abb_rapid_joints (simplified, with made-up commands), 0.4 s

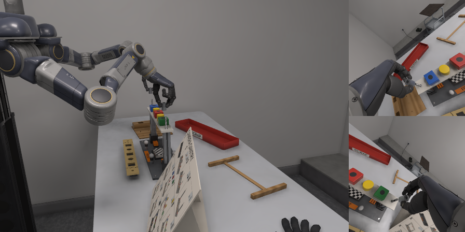R joints 25 65 -65 95 34 -92 49, 556 -81 1069, 0 -1 -100, 100 3 0, 12, tips 16 31 125, 24 60 125, 6 56 126, -10 42 59, -22 41 54. L joints 60 77 -78 100 56 -74 39, 546 270 1070, -1 0 -100, -100 -3 1, 13, tips 16 -31 125, 24 -59 126, 7 -58 126, -10 -42 57, -22 -42 52. Torso joints 659. Base. Camera 372 -1140 1340, 20 94 -29, 98 -21 -2
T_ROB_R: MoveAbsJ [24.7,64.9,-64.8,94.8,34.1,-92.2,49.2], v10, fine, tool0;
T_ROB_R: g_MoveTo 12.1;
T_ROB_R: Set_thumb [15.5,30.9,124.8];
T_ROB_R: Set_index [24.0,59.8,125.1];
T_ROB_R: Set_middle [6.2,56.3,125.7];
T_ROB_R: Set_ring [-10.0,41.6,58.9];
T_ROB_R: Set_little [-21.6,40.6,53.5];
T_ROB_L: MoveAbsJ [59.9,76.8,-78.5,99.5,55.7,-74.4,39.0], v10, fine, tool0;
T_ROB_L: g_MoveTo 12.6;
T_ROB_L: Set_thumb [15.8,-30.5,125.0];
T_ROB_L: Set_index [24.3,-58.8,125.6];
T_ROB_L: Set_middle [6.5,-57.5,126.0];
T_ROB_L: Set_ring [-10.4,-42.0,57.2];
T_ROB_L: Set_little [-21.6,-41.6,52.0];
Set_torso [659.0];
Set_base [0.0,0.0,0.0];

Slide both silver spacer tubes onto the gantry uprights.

T_ROB_R: MoveAbsJ [24.4,64.8,-64.8,93.2,33.7,-90.9,48.6], v20, fine, tool0;
T_ROB_R: g_MoveTo 0.0;
T_ROB_R: Set_thumb [16.5,38.9,122.8];
T_ROB_R: Set_index [23.5,57.2,124.3];
T_ROB_R: Set_middle [6.2,51.3,122.7];
T_ROB_R: Set_ring [-10.0,42.6,57.9];
T_ROB_R: Set_little [-21.6,40.6,52.5];
T_ROB_L: MoveAbsJ [59.1,76.6,-78.4,97.9,55.3,-73.7,38.5], v20, fine, tool0;
T_ROB_L: g_MoveTo 0.0;
T_ROB_L: Set_thumb [16.3,-38.7,123.2];
T_ROB_L: Set_index [23.5,-54.6,124.4];
T_ROB_L: Set_middle [6.3,-53.4,124.3];
T_ROB_L: Set_ring [-9.7,-41.3,57.5];
T_ROB_L: Set_little [-21.1,-41.6,51.8];
Set_base [-0.2,0.0,0.0];
